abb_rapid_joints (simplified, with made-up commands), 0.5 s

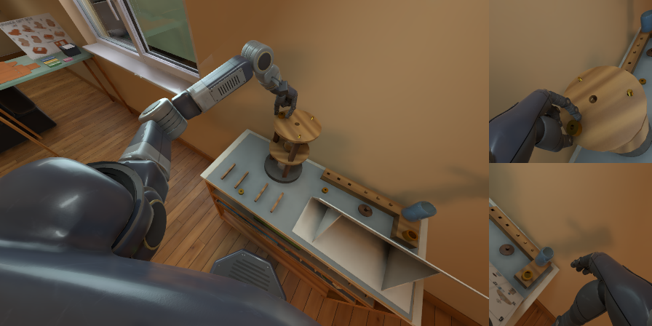R joints 86 57 -37 82 61 -95 -30, 392 -572 300, 0 0 -100, 100 0 0, 96, tips 15 -12 123, 21 106 124, 4 106 125, -13 107 122, -28 104 102. L joints 28 79 -65 69 74 -72 -7, 625 95 323, 0 0 -100, -74 68 0, 5, tips -2 -32 124, 31 -60 125, 7 -45 69, -10 -42 62, -21 -41 56. Torso joints 654. Base. Head 23 55. Camera 100 27 724, 53 23 -82, 39 -92 0
T_ROB_R: MoveAbsJ [85.9,57.2,-37.0,82.5,60.9,-95.4,-29.7], v10, fine, tool0;
T_ROB_R: g_MoveTo 96.0;
T_ROB_R: Set_thumb [15.0,-12.0,123.1];
T_ROB_R: Set_index [21.1,105.7,124.2];
T_ROB_R: Set_middle [4.0,106.3,125.3];
T_ROB_R: Set_ring [-12.5,106.7,121.6];
T_ROB_R: Set_little [-28.1,104.4,102.2];
T_ROB_L: MoveAbsJ [28.0,79.0,-65.0,69.4,74.3,-72.0,-7.0], v10, fine, tool0;
T_ROB_L: g_MoveTo 5.3;
T_ROB_L: Set_thumb [-1.6,-32.0,124.2];
T_ROB_L: Set_index [31.1,-59.9,125.3];
T_ROB_L: Set_middle [6.7,-44.7,69.4];
T_ROB_L: Set_ring [-9.8,-42.2,61.6];
T_ROB_L: Set_little [-21.2,-40.8,55.7];
Set_torso [653.6];
Set_base [0.0,0.0,0.0];
Set_head [23.1,54.9];

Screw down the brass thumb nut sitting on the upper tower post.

T_ROB_L: MoveAbsJ [28.0,79.0,-65.0,69.4,74.3,-72.0,-6.9], v10, fine, tool0;
T_ROB_L: g_MoveTo 10.8;
T_ROB_L: Set_thumb [15.1,-30.3,123.3];
T_ROB_L: Set_index [15.9,-61.2,124.6];
T_ROB_L: Set_middle [6.6,-44.6,69.5];
T_ROB_L: Set_ring [-9.9,-42.1,60.8];
T_ROB_L: Set_little [-20.8,-40.8,55.8];
Set_base [-0.1,-0.1,0.0];
